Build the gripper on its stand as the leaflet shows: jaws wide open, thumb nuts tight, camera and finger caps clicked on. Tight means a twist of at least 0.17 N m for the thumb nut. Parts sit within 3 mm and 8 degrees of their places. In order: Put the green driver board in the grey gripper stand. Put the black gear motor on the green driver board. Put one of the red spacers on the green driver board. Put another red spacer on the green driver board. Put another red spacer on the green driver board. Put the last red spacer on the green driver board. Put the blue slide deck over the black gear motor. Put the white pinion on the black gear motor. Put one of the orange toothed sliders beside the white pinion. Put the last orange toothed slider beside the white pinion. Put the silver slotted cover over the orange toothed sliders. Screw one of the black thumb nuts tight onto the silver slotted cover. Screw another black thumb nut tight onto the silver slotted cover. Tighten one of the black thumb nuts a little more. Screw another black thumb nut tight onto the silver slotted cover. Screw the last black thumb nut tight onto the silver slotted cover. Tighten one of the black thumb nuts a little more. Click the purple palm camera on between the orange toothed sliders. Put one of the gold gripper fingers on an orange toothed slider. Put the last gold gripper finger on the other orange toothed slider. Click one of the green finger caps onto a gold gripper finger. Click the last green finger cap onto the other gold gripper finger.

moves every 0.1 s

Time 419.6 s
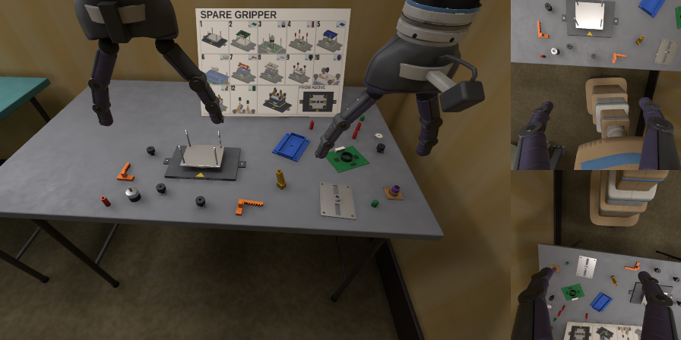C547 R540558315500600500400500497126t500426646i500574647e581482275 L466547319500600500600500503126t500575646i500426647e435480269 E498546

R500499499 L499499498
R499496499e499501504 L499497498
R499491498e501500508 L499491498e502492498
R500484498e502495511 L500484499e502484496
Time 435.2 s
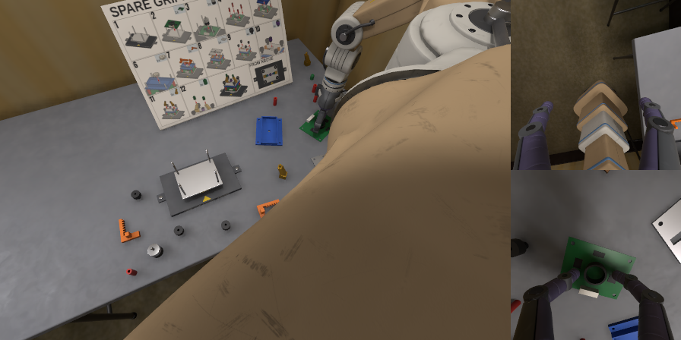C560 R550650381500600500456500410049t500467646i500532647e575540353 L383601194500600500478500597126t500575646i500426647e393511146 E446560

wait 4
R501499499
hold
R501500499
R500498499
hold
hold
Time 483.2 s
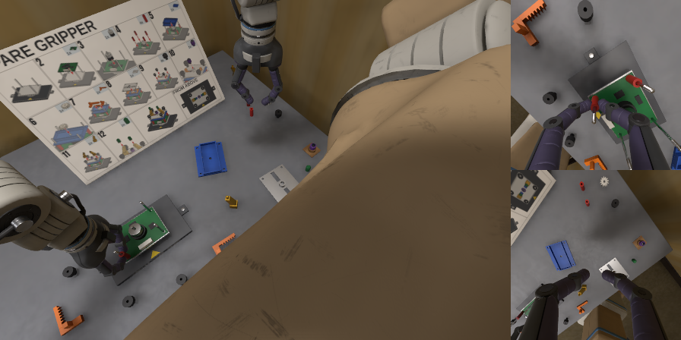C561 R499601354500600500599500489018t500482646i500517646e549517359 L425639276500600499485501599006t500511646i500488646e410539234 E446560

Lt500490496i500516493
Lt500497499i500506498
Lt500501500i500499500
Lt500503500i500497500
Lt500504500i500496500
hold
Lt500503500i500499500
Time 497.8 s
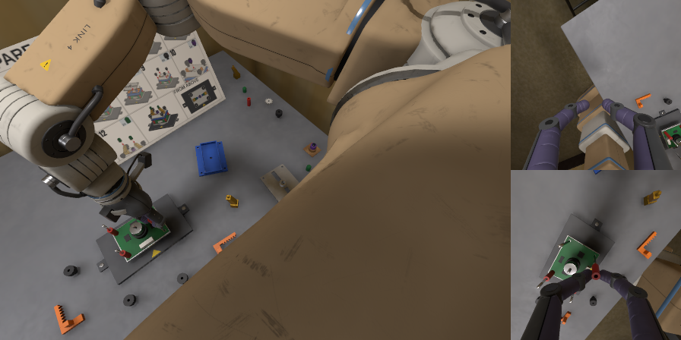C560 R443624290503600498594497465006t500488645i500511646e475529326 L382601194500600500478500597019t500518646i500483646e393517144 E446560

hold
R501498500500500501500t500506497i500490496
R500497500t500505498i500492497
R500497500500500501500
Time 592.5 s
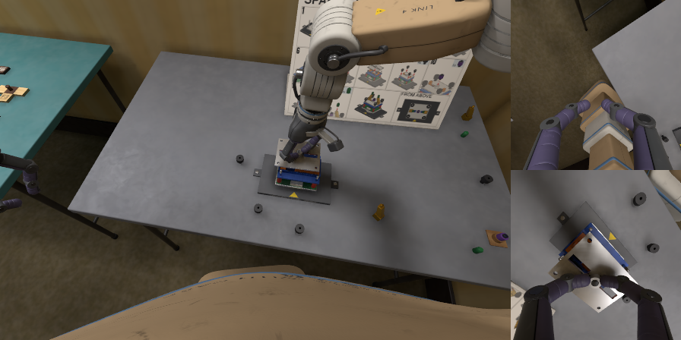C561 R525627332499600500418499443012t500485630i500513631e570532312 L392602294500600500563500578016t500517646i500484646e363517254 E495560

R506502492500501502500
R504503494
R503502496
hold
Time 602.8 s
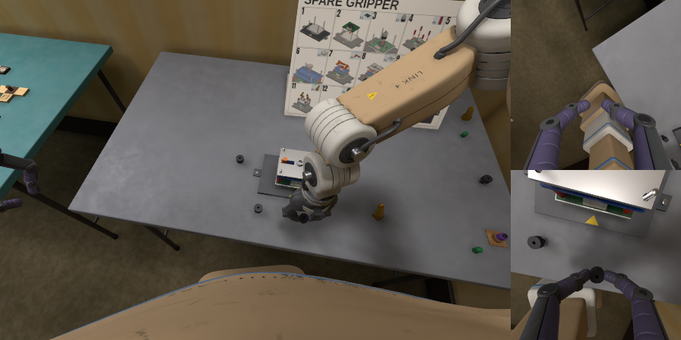C560 R528640299500600500600500503016t500485645i500517646e567538313 L392602295500600500563500578016t500517646i500484646e363517254 E495560

R516465536500484500500
R516465538500484500500
R515467536500485500500
R513471532500486500500
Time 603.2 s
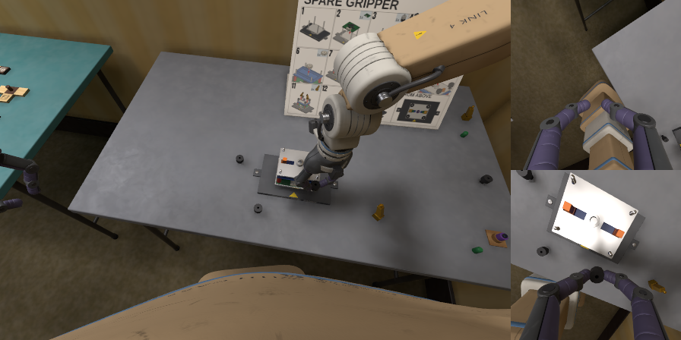C560 R533626314499600500597501525016t500485645i500517646e576525311 L392602295500600500563500578016t500517646i500484646e362517254 E495560

R511481524500490500500
R508491516500494500500
R505497508
hold
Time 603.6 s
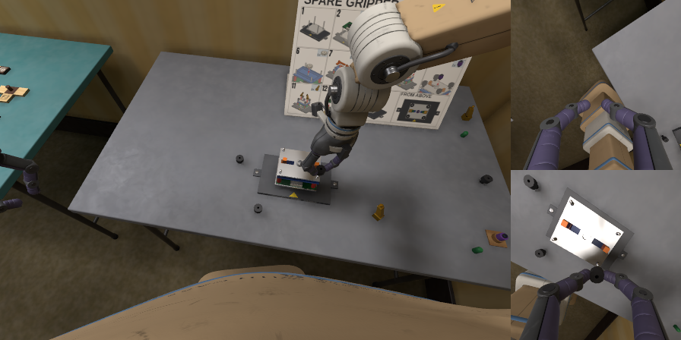C561 R536623320499600500594501533016t500485645i500517646e580521310 L392602294500600500563500578016t500517646i500484646e362517254 E495560

hold
hold
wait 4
R501503500500499499500
R502507500
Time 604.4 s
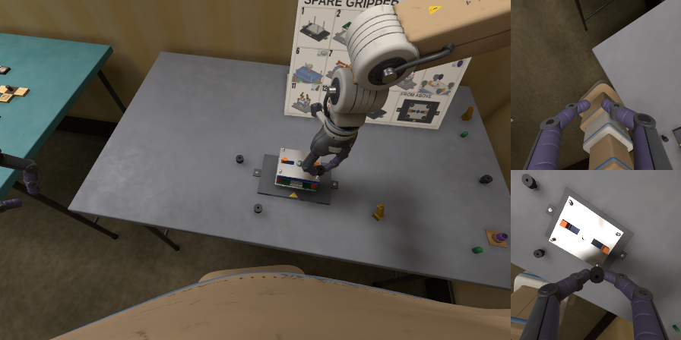C560 R536624321500600500594500534016t500485645i500517646e579521310 L392602295500600500563500578016t500517646i500484646e362517254 E495560

hold
hold
R501499499
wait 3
R501501499
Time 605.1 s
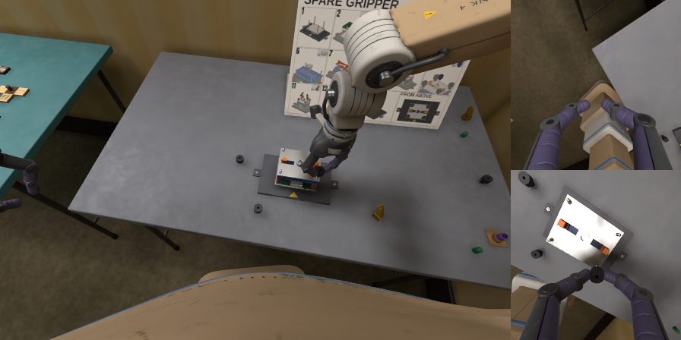C560 R536625321500600500594500534016t500485645i500517646e579522311 L392602294500600500563500578016t500517646i500484646e362517254 E495560

R501503499
R501504499e498502501
R501504499e498502501
R501505499e497503501
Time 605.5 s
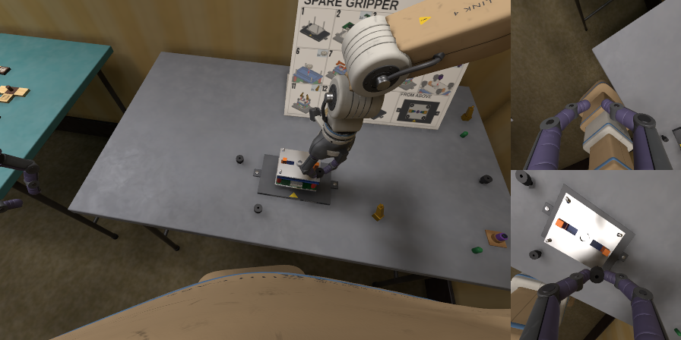C560 R536627321500600500594500534016t500485645i500517646e578523311 L392602294500600500563500578016t500517646i500484646e362517254 E495560

R501505499
R501504499
hold
R501499499
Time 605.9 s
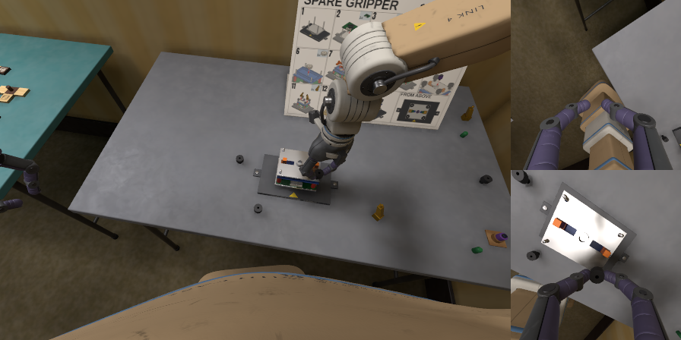C560 R536629321500600500594500534015t500485645i500517646e577524311 L392602295500600500563500578016t500517646i500484646e362517254 E495560

hold
hold
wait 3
R500499499501523500500
R500500499501546501500
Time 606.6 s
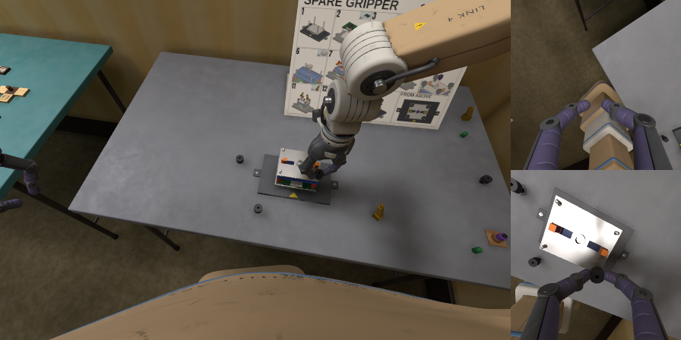C560 R536628321500600501599500513015t500486645i500517646e578525311 L392602295500600500563500578016t500517646i500484646e362517254 E495560

R500500499500558501500
R500499499500557500500
R500500499500558500500
R500500498500558500500e502508501
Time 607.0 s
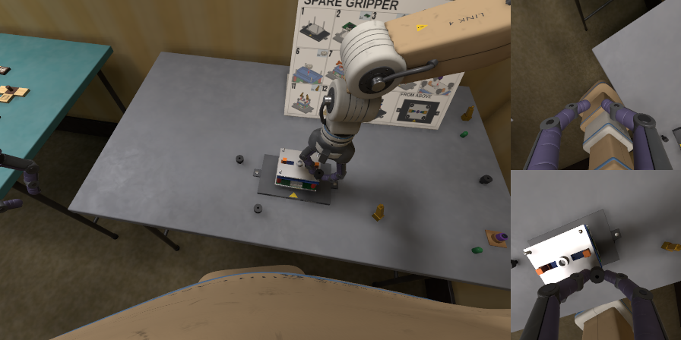C561 R536629321500600500577500436015t500486645i500517646e580529311 L392602294500600500563500578016t500517646i500484646e362517254 E495560

R500500498500557500500
R500500498500557500500
R500500498500558500500
R500500498500559501500
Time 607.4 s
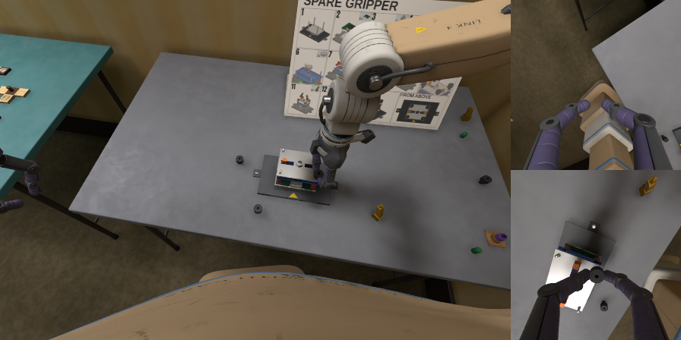C561 R536629321501600500507500400015t500485645i500517646e581533311 L392603294500600500563500578016t500517646i500484646e362517254 E495560

R499500497500557501500
R499500497500558500500e499505500
R499500498500558500500e496499501
R499500498500558500500
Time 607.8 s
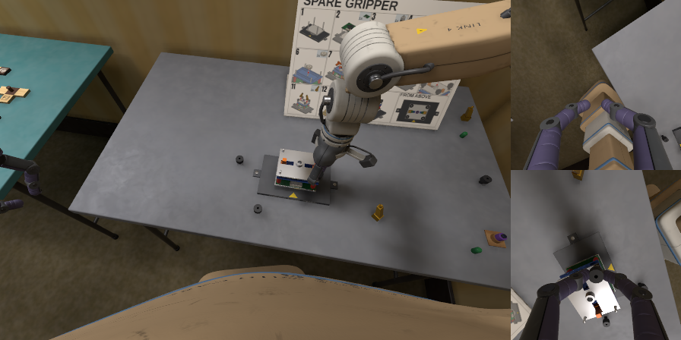C560 R536629321501600500431501427015t500484646i500516645e582535311 L392602294500600500563500578016t500517646i500484646e362517254 E495560

R499500498500558501500e499505501
R499500498500557501500i500479491e499498500
R499500498500557501500
R499500498500558501500e498502501
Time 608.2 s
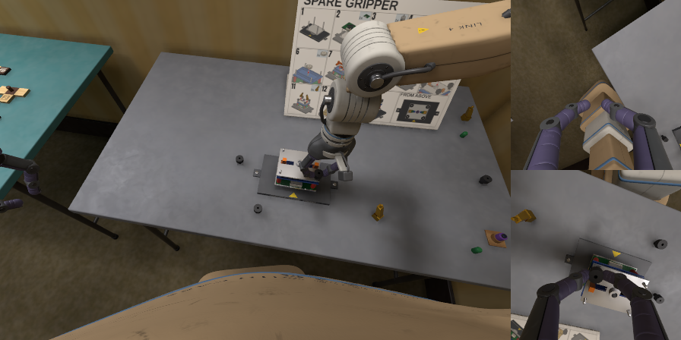C560 R536629321500600500400500500015t500484646i500516645e582535311 L392602295500600500563500578016t500517646i500484646e362517254 E495560

R498500498500558501500e499500500
R498500498500558501500
R498500499500558501500e499501500
R499500499500558501500t500513495i500484494e498501501
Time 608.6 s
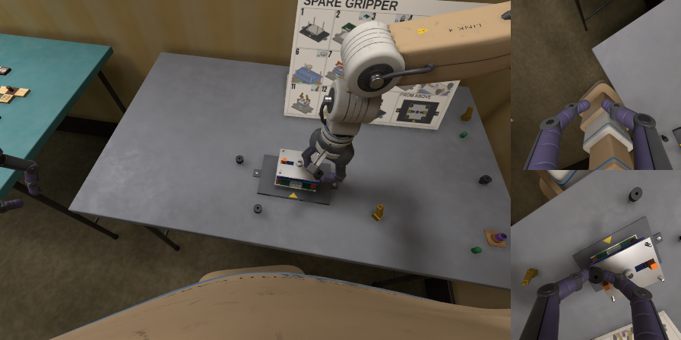C560 R536629321500600500432500573015t500484646i500516645e583536311 L392603295500600500563500578016t500517646i500484646e362517254 E495560

R498499499500558501500t500504498i500494498
R498499499500553501500t500499500i500501500
R499500499500535500500t500497500i500503500
R500500499500509500500t500497500i500504500
